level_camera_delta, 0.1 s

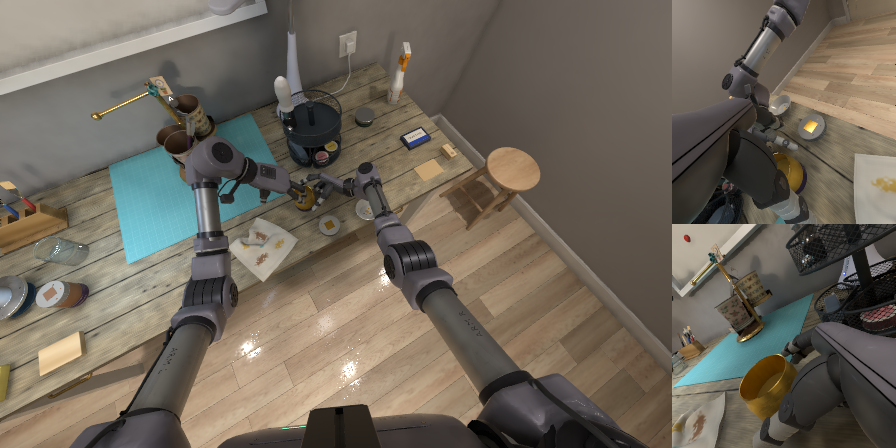R -98 705 383, -81 40 -43, -47 -1 88, 95, tips 15 -8 124, 26 102 125, 5 102 125, -11 40 67, -27 38 59. L -158 599 309, 0 100 0, -100 0 -9, 96, tips 15 12 123, 26 -105 124, 5 -106 125, -11 -40 66, -27 -37 59. Base. Camera 754, 0 93 36, 100 0 0

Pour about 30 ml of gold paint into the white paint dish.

R489508494500500500501t500499500i500500500m500500500r500500500l500500499 L500500500t500500500m500500500r500500501l500500500 B500500500
